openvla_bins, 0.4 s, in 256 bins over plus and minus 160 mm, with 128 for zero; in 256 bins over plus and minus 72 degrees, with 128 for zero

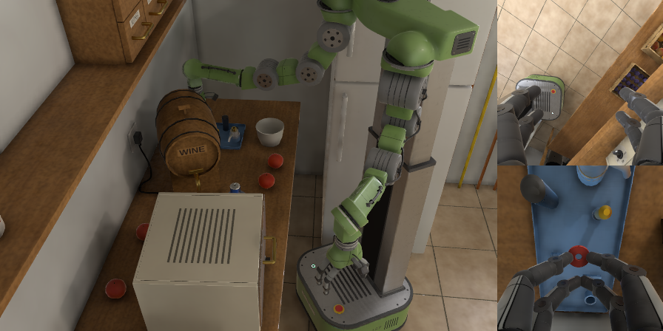R -208 -190 2093, 5 76 65, -7 65 -76, 17, tips 19 -16 146, 18 16 146, -18 6 146, -18 -5 146. L 264 320 1390, 4 76 65, -90 31 -30, 106, tips 18 61 147, 18 -61 147, -18 -61 147, -18 60 146. Base. Camera 1286, -4 -76 -65

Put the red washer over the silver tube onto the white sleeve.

152 101 94 128 128 128 4 128 128 128 128 128 128 128 128 128 128 128 128 128 128 128 128 128 128 214 128 128 128 128 128 128 128 128 128 128 128 128 128 128 128
